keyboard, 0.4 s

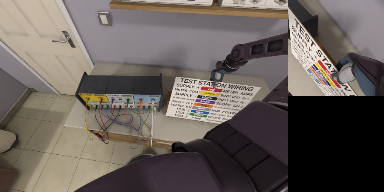R 364 487 372, 1 87 -49, -2 49 87, 0, tips 12 33 104, 16 43 104, 3 42 106, -10 40 100, -23 42 91. Base. Head -21 58. Camera 1591, 0 85 53, 100 0 0

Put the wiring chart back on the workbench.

> a1 f30
